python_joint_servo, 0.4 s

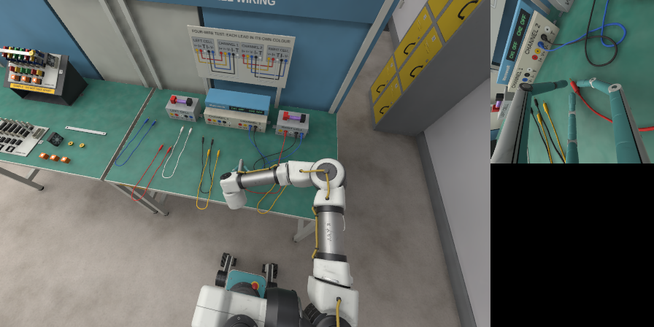R joints 105 2 -116 103 -143 76 113, 623 128 31, 80 9 -59, -59 -6 -81, 23, tips 0 -18 199, 15 9 200, -16 9 199. Torso joints 278. Base. Camera 128 9 984, 47 10 -88, 20 -98 0
arm.servo_j([1.827, 0.031, -2.023, 1.795, -2.491, 1.330, 1.976])
arm.gripper.move(0.023)
arm.move_thumb(0.000, -0.018, 0.199)
arm.move_index(0.015, 0.009, 0.200)
arm.move_middle(-0.016, 0.009, 0.199)
torso.move(0.278)
base.move(0.000, 0.000, 0.000)

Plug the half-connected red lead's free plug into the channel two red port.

arm.servo_j([1.769, -0.068, -2.008, 1.592, -2.425, 1.404, 1.996])
arm.move_index(0.016, 0.009, 0.200)
